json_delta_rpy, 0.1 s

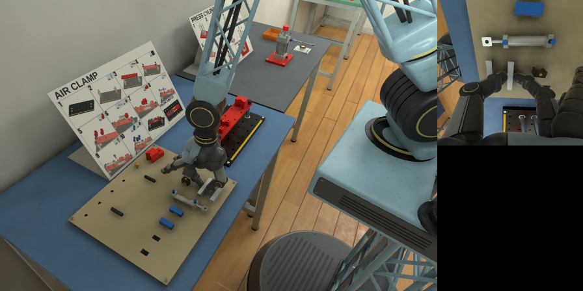R 445 263 886, -1 0 -100, 99 14 -1, 10, tips 0 -17 176, 30 125 157, 0 16 178, -30 124 158. Camera 109 683 1547, 42 -60 -68, -79 -61 5

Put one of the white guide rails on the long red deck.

{"arm": {"grip": 0.00, "thumb": {"thumb_x": 0.0, "thumb_y": 1.6, "thumb_z": -0.9}, "index": {"index_x": 0.0, "index_y": -2.1, "index_z": 2.1}, "middle": {"middle_x": 0.0, "middle_y": -4.2, "middle_z": -1.8}, "ring": {"ring_x": 0.0, "ring_y": -2.0, "ring_z": 0.2}}}
